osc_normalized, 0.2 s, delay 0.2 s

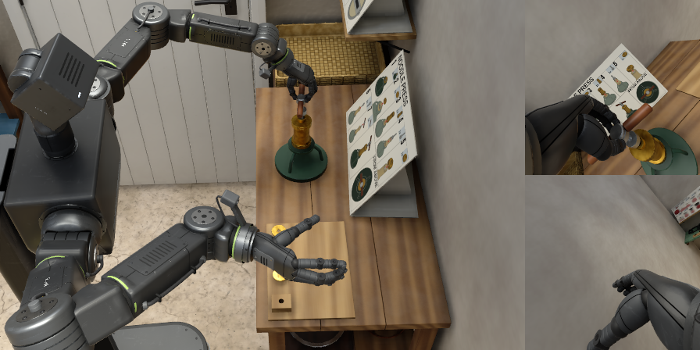R 525 -302 626, 96 27 -4, 27 -96 2, 81, tips 13 -10 103, 18 89 104, 3 90 105, -11 90 102, -24 88 86. L 575 424 271, 0 0 -100, -98 22 0, 18, tips 13 -22 104, 20 -53 106, 5 -51 105, -9 -35 47, -18 -35 43. Base. Camera 410 -873 1473, 2 65 -76, 100 -8 -4

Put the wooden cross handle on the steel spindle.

[0.000, 0.000, 0.000, 0.000, 0.000, 0.000, -1.00, 0.000, 0.000, 0.000, 0.000, 0.000, 0.000, 0.000, 0.000, 0.000, 0.000, 0.000, 0.000, 0.000, 0.000, 0.000, 0.000, 0.000, 0.000, 0.000, 0.000, 0.000, 0.93, 0.000, 0.000, 0.000, 0.000, 0.007, -0.007, 0.001, -0.009, 0.004, 0.000, 0.000, 0.000, 0.000, 0.000, 0.000, 0.000, 0.000, 0.000]
